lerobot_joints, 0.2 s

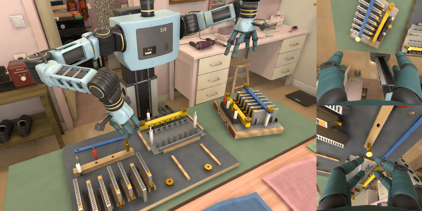R joints 74 75 -72 105 -76 91 10, 424 -309 128, -10 28 -96, -94 -34 0, 22, tips 19 -19 131, 19 19 131, -19 19 131, -19 -19 131. L joints 116 60 -88 110 -69 108 -36, 407 245 292, 0 0 -100, 0 -100 0, 112, tips 19 66 131, 19 -66 131, -19 -66 131, -19 66 131. Torso joints 728. Base. Camera 964 -510 607, -71 43 -56, 53 85 -3
{"right_j1.pos": 74.5, "right_j2.pos": 75.1, "right_j3.pos": -71.8, "right_j4.pos": 105.3, "right_j5.pos": -76.3, "right_j6.pos": 91.1, "right_j7.pos": 10.3, "right_grip.pos": 20, "right_thumb_x.pos": 18.6, "right_thumb_y.pos": -19.0, "right_thumb_z.pos": 130.9, "right_index_x.pos": 18.6, "right_index_y.pos": 19.4, "right_index_z.pos": 131.4, "right_middle_x.pos": -18.6, "right_middle_y.pos": 19.3, "right_middle_z.pos": 131.1, "right_ring_x.pos": -18.6, "right_ring_y.pos": -18.9, "right_ring_z.pos": 131.3, "left_j1.pos": 115.8, "left_j2.pos": 60.3, "left_j3.pos": -87.6, "left_j4.pos": 110.3, "left_j5.pos": -68.7, "left_j6.pos": 108.4, "left_j7.pos": -36.3, "left_grip.pos": 100, "left_thumb_x.pos": 18.6, "left_thumb_y.pos": 66.1, "left_thumb_z.pos": 131.0, "left_index_x.pos": 18.6, "left_index_y.pos": -66.1, "left_index_z.pos": 131.0, "left_middle_x.pos": -18.6, "left_middle_y.pos": -66.1, "left_middle_z.pos": 131.0, "left_ring_x.pos": -18.6, "left_ring_y.pos": 66.1, "left_ring_z.pos": 131.0, "t1.pos": 728.4, "forward.pos": 0.0, "left.pos": 0.0, "turn_left.pos": 0.0}

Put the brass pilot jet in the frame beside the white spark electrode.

{"right_j1.pos": 73.1, "right_j2.pos": 75.1, "right_j3.pos": -72.5, "right_j4.pos": 105.3, "right_j5.pos": -77.2, "right_j6.pos": 89.2, "right_j7.pos": 9.8, "right_grip.pos": 20, "right_thumb_x.pos": 18.6, "right_thumb_y.pos": -18.7, "right_thumb_z.pos": 130.9, "right_index_x.pos": 18.6, "right_index_y.pos": 19.5, "right_index_z.pos": 131.4, "right_middle_x.pos": -18.6, "right_middle_y.pos": 19.0, "right_middle_z.pos": 131.3, "right_ring_x.pos": -18.6, "right_ring_y.pos": -18.6, "right_ring_z.pos": 131.0, "left_j1.pos": 115.8, "left_j2.pos": 60.3, "left_j3.pos": -87.6, "left_j4.pos": 110.2, "left_j5.pos": -68.7, "left_j6.pos": 108.4, "left_j7.pos": -36.3, "left_grip.pos": 100, "left_thumb_x.pos": 18.6, "left_thumb_y.pos": 66.1, "left_thumb_z.pos": 131.0, "left_index_x.pos": 18.6, "left_index_y.pos": -66.1, "left_index_z.pos": 131.0, "left_middle_x.pos": -18.6, "left_middle_y.pos": -66.1, "left_middle_z.pos": 131.0, "left_ring_x.pos": -18.6, "left_ring_y.pos": 66.1, "left_ring_z.pos": 131.0, "t1.pos": 728.4, "forward.pos": 0.0, "left.pos": 0.0, "turn_left.pos": 0.0}
